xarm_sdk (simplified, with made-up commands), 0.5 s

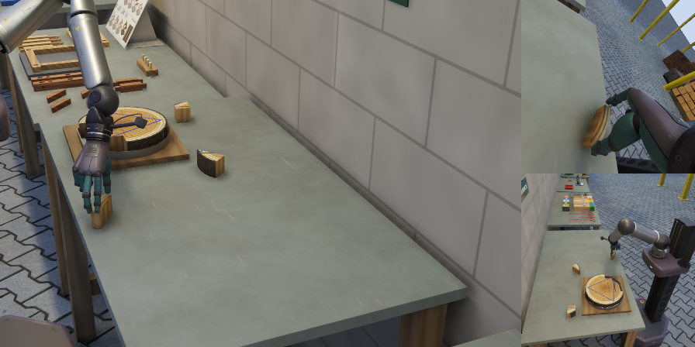R 288 -327 65, -1 -1 -100, -61 -79 1, 88, tips 15 -4 125, 23 96 127, 6 101 125, -10 40 66, -21 39 59. Base. Camera -149 -1881 892, 44 78 -44, 87 -49 1
arm.set_servo_cartesian([288.4, -326.6, 64.6, 179.5, 0.1, -37.5])
arm.set_gripper_position(776)
arm.move_thumb(15.1, -4.2, 124.8)
arm.move_index(23.2, 96.2, 127.1)
arm.move_middle(6.0, 100.7, 125.4)
arm.move_ring(-10.0, 40.2, 65.7)
arm.move_little(-21.4, 39.3, 59.4)
base.move(0.0, 0.0, 0.0)

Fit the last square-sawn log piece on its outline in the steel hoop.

arm.set_servo_cartesian([288.2, -326.5, 50.6, 179.5, 0.1, -37.5])
arm.set_gripper_position(780)
arm.move_thumb(15.1, -5.3, 124.3)
arm.move_index(24.1, 103.7, 125.2)
arm.move_middle(5.9, 91.2, 125.4)
arm.move_ring(-10.0, 40.2, 65.8)
arm.move_little(-20.7, 39.3, 58.7)
